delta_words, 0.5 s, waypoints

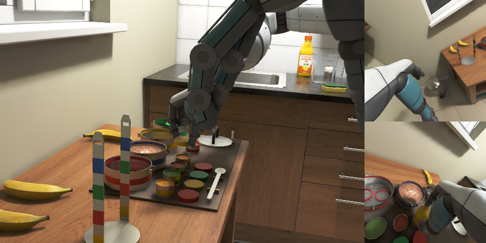R 21 346 1103, 0 100 0, -66 0 75, 28, tips 22 24 153, 22 90 154, 9 55 79. L 99 83 355, 0 100 0, 99 0 -10, 119, tips 22 14 152, 30 -130 154, 6 -130 154. Base. Camera 447, 1 26 96, 100 -5 0

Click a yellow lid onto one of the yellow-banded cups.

R right 1 down 6 close 15t501517497i502486498m500500500 L right 0 B500500500
